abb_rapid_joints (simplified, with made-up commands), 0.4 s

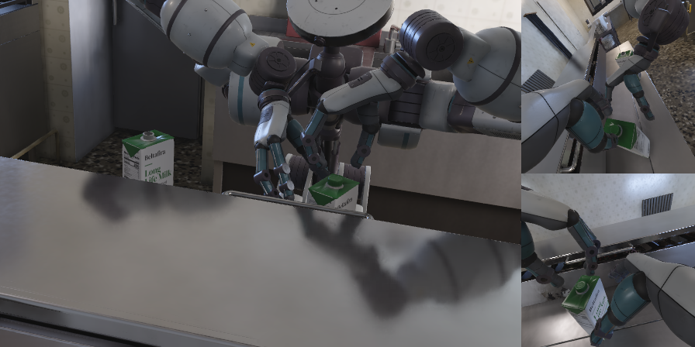R joints 1 142 54 141 57 -54 155, 606 15 175, 26 62 -74, 92 -39 0, 119, tips 21 -12 152, 30 127 155, 6 128 155. L joints 143 50 -76 111 115 -73 -8, 630 74 248, 1 -1 -100, -28 96 -1, 44, tips 21 -26 153, 30 -90 155, 6 -90 154. Torso joints 274. Camera 1692 130 689, -89 -16 -42, -21 97 8
T_ROB_R: MoveAbsJ [0.6,141.7,54.4,140.9,57.3,-53.6,155.1], v10, fine, tool0;
T_ROB_R: g_MoveTo 119.0;
T_ROB_R: Set_thumb [21.4,-12.2,152.3];
T_ROB_R: Set_index [30.2,126.8,154.6];
T_ROB_R: Set_middle [5.9,128.0,154.6];
T_ROB_L: MoveAbsJ [143.1,49.8,-76.4,110.8,115.3,-72.7,-7.9], v10, fine, tool0;
T_ROB_L: g_MoveTo 44.1;
T_ROB_L: Set_thumb [21.2,-25.7,153.4];
T_ROB_L: Set_index [30.2,-90.1,154.8];
T_ROB_L: Set_middle [5.9,-90.2,154.2];
Set_torso [274.1];

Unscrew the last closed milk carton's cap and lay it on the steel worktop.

T_ROB_R: MoveAbsJ [-4.3,141.9,57.5,140.3,55.4,-56.5,155.3], v50, fine, tool0;
T_ROB_R: Set_thumb [21.4,-12.5,152.2];
T_ROB_R: Set_index [30.2,128.1,154.8];
T_ROB_R: Set_middle [5.9,127.9,154.6];
T_ROB_L: MoveAbsJ [142.4,50.0,-76.7,111.1,114.8,-72.1,-8.0], v20, fine, tool0;
T_ROB_L: g_MoveTo 37.7;
T_ROB_L: Set_thumb [21.2,-29.8,152.4];
T_ROB_L: Set_index [30.2,-87.1,154.8];
T_ROB_L: Set_middle [5.9,-89.2,154.2];
